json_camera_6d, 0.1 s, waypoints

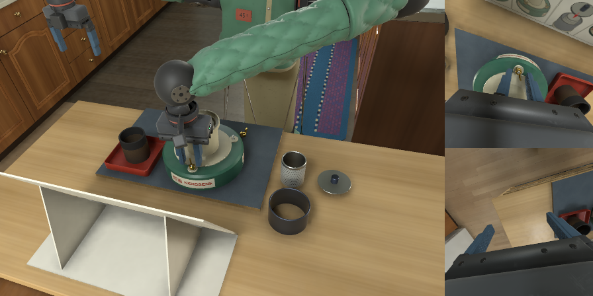R -412 -287 987, 6 73 68, 94 19 -29, 110. L -74 27 804, 6 73 68, -98 -10 19, 29. Camera 663, -6 -73 -68
{"right": {"position": [-0.412, -0.287, 0.987], "rotation": [0.337, -0.659, 0.672, 0.939, 0.188, -0.287], "gripper": 0.110}, "left": {"position": [-0.074, 0.027, 0.804], "rotation": [-0.207, 0.678, -0.705, -0.976, -0.098, 0.193], "gripper": 0.029}}

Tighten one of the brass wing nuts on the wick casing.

{"right": {"position": [-0.412, -0.287, 0.988], "rotation": [0.337, -0.659, 0.672, 0.939, 0.189, -0.286], "gripper": 0.110}, "left": {"position": [-0.076, 0.037, 0.813], "rotation": [-0.208, 0.677, -0.706, -0.976, -0.100, 0.191], "gripper": 0.029}}
